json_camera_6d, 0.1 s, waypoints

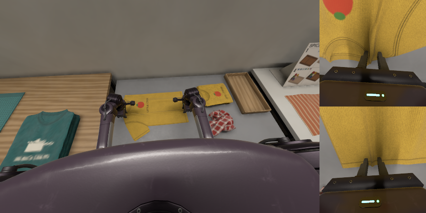R 184 24 801, 0 47 88, -9 -88 46, 26. L -253 59 783, 0 47 89, 9 88 -46, 26. Base. Head -6 62. Camera 1483, 0 -47 -88
{"right": {"position": [0.184, 0.024, 0.801], "rotation": [-0.996, 0.081, -0.040, -0.090, -0.881, 0.464], "gripper": 0.026}, "left": {"position": [-0.253, 0.059, 0.783], "rotation": [0.996, -0.075, 0.043, 0.087, 0.882, -0.464], "gripper": 0.026}, "base": [0.000, 0.000, 0.000], "head": [-0.098, 1.080]}

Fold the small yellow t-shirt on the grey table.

{"right": {"position": [0.184, 0.021, 0.805], "rotation": [-0.996, 0.080, -0.041, -0.090, -0.882, 0.463], "gripper": 0.017}, "left": {"position": [-0.253, 0.056, 0.787], "rotation": [0.997, -0.068, 0.039, 0.078, 0.879, -0.470], "gripper": 0.017}, "base": [0.000, 0.001, 0.000], "head": [-0.090, 1.079]}
